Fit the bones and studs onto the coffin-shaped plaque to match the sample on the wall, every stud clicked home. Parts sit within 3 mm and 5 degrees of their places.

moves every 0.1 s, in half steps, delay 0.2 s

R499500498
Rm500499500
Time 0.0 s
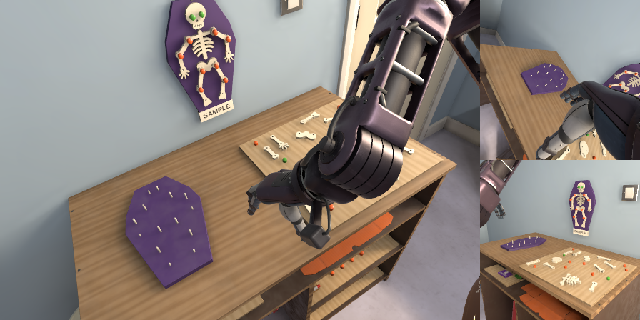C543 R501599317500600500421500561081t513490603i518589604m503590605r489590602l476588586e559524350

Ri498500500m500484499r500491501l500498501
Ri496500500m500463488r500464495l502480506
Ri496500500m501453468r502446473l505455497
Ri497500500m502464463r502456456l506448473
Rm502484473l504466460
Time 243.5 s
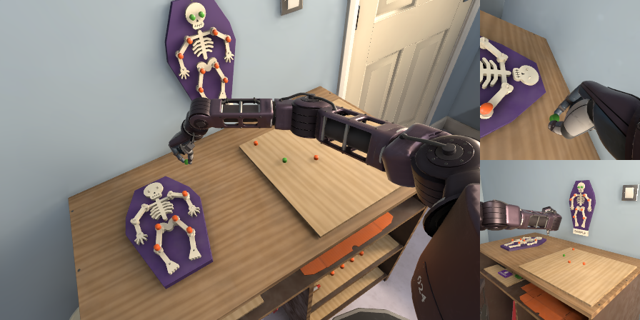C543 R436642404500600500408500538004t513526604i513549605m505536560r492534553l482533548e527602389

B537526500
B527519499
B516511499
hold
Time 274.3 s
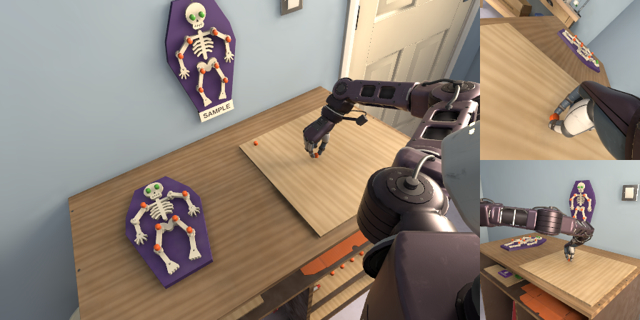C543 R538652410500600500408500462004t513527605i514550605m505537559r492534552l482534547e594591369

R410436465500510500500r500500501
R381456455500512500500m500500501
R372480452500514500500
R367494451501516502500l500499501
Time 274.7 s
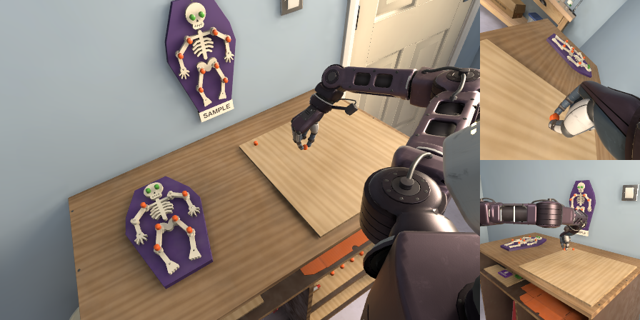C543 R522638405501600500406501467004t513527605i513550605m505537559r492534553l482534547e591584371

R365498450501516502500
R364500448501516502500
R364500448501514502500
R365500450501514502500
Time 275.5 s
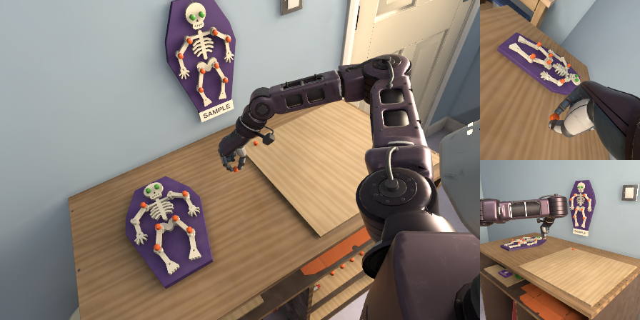C543 R474638387501600500401501486004t513527605i513550605m505537560r492534553l482533548e564581385

R366500452500516500500
R365498450503516501500
R365500450503516501500e366534479
R367500451503516501500e370526467
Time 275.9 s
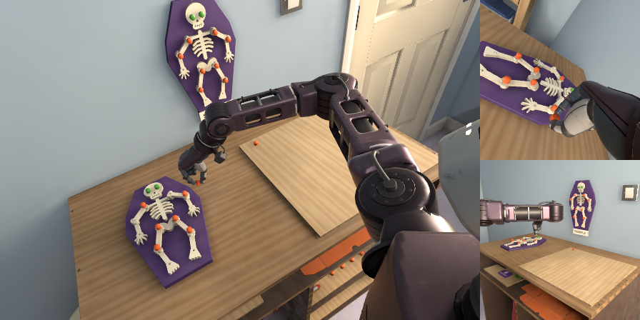C543 R448638378501600499400501496004t513527605i513550605m505537560r492534553l482533548e540589388

R370500453503516501500e369518455
R372508452503514501500
R379518454503514501500
R405534465503512501500
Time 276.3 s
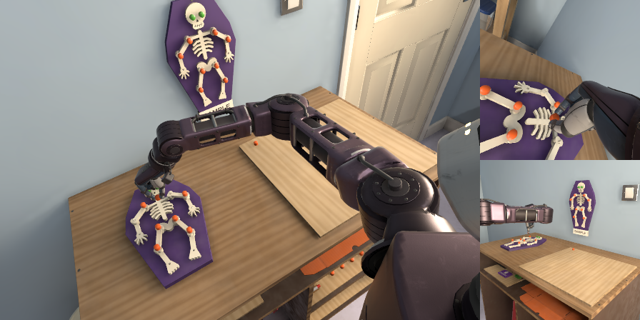C543 R422638368501600499400501506004t513527605i513550605m505537560r492534553l482533548e514595382

R441540479
R474532491503504501500
R493516498
hold
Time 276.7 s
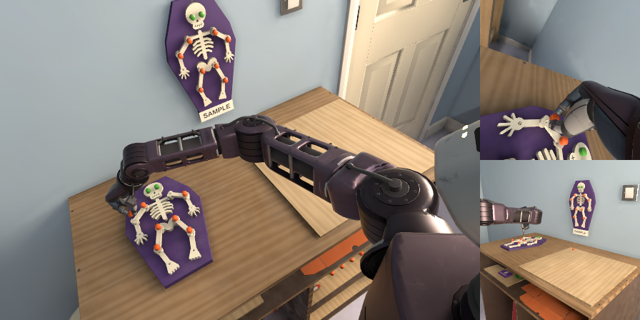C543 R405644362501600499401501512004t513527605i513550605m505537560r492534553l482533548e495599371

hold
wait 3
R504498499
hold
R504498499
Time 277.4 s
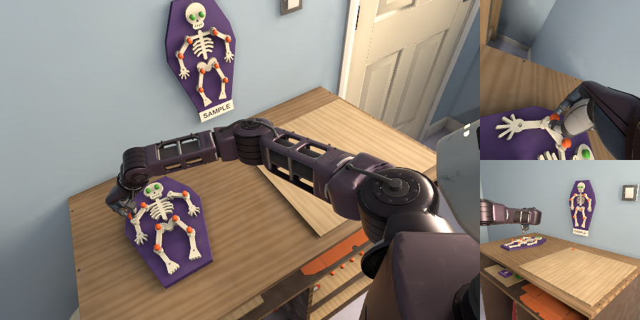C543 R405646362500600500401500513004t513527605i513550605m505537560r492534553l482533548e494600370

hold
hold
Rt499503499
R501502497
R503510497
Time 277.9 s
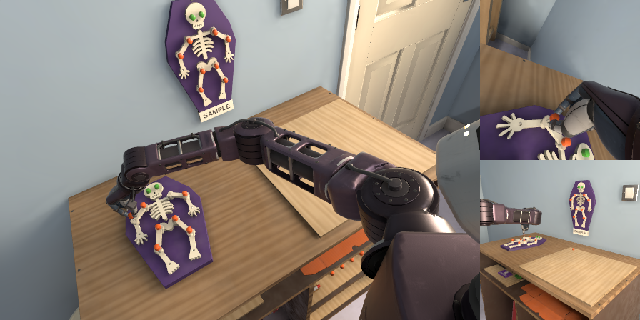C543 R405646362500600500401500513004t513527605i513550605m505537560r492534553l482533548e495600370

R503516497
R503516497
R502512499
hold
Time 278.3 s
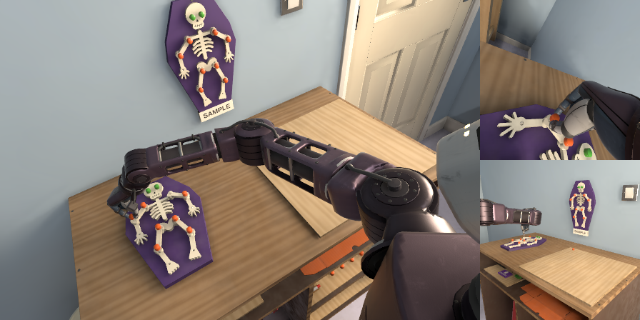C543 R405647362500600500401500513004t512527604i513550605m505537560r492534553l482533548e495601370

R501502497
hold
hold
hold
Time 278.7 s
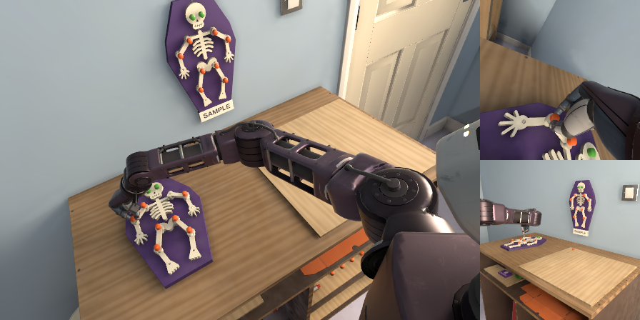C543 R405649362500600500401500513004t512527604i513550605m505537560r492534553l482533548e495602370

Rt500502500i500498500
Rt500501500i500499500
Rt500498500i500502500
Rt500495500i500504500
Rt500489499i499511499m500500501r500500501
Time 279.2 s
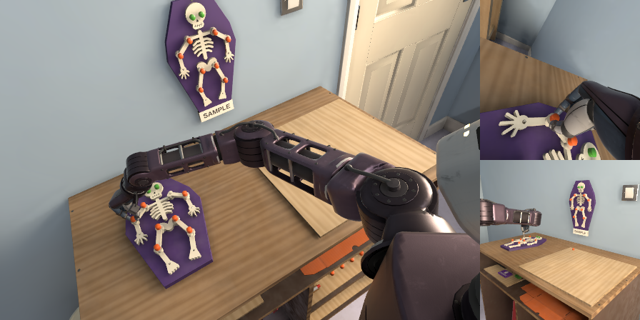C543 R405649362500600500401500513004t512527605i513551606m505537560r492534553l482533548e495602370

Rt501490500i500512500m500500502l500500501
Ri500509500r500500502
Rr500499502l501500502
Rm500500501
